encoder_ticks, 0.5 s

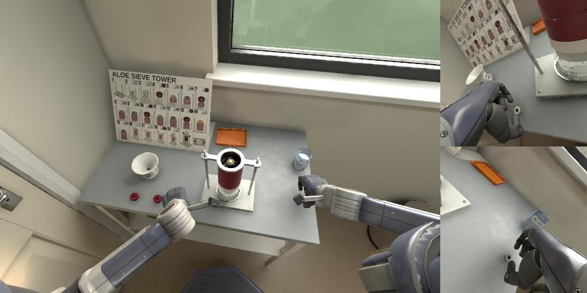R joints 88 76 -136 110 9 -36 79, 377 -327 20, 0 1 -100, 100 -9 0, 15, tips 17 26 107, 17 69 108, 6 44 74, -10 40 66, -22 39 60. L joints 73 22 -126 109 -18 -84 71, 374 95 17, 0 0 -100, -97 -26 0, 16, tips 17 -25 106, 17 -69 108, 6 -44 74, -10 -40 66, -22 -39 59. Torso joints 609. Base. Head -5 52. Camera 107 -8 683, 62 -5 -78, -9 -100 0
3049,2913,499,3302,2152,1641,2942,15,17,26,107,17,69,108,6,44,74,-10,40,66,-22,39,60,2881,2294,618,3292,1848,1095,2857,16,17,-25,106,17,-69,108,6,-44,74,-10,-40,66,-22,-39,59,609,0,0,2048,1990,2635

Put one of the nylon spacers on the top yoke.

3050,2913,499,3302,2152,1641,2942,15,17,26,106,17,68,108,6,44,74,-10,40,65,-21,39,60,2888,2308,596,3256,1852,1136,2891,16,17,-25,106,17,-69,108,6,-44,74,-10,-40,67,-22,-39,59,609,0,0,2048,1990,2635
